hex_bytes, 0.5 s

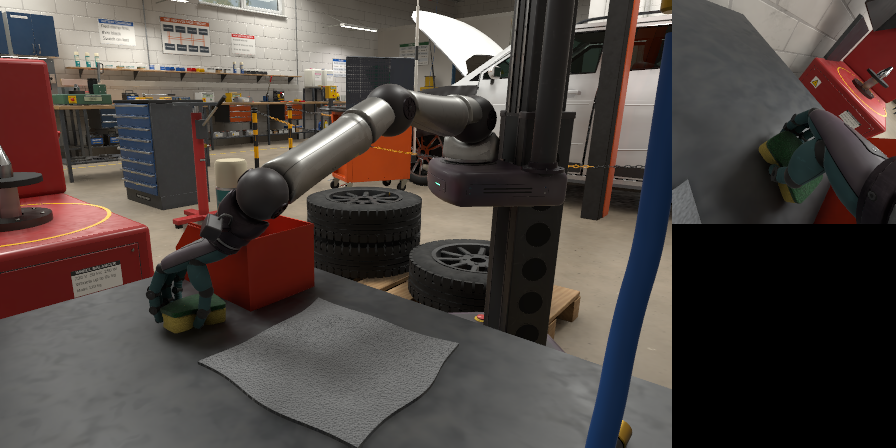R -244 327 666, -11 99 -8, -97 -9 22, 47, tips 15 16 124, 21 78 125, 4 78 126, -12 75 122, -28 76 109. Camera 346, 0 26 97, 100 0 0

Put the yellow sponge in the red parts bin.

800800800800800800BC980C8307F38027E17F78017C37F17FE7D88018007DA800
